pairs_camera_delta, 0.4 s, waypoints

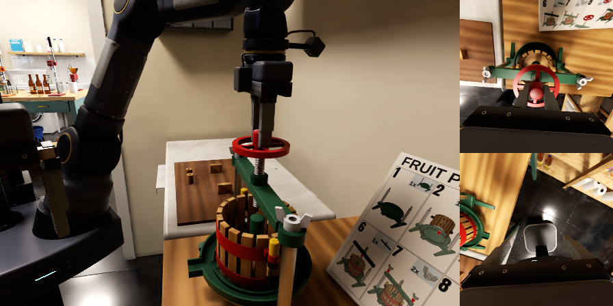R -220 84 229, -1 94 33, -76 21 -62, 110. L 53 -26 440, 0 95 32, 22 31 -92, 27. Base. Camera 436, 1 -94 -33

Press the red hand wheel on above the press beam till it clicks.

R: position x=+0 y=+0 z=+0 rotation rx=+0.0 ry=+0.0 rz=-0.1 | L: position x=+0 y=-2 z=+0 rotation rx=+0.0 ry=+0.0 rz=+0.1 grip=+25 | base forward=+0 left=+0 turn_left=+0.0
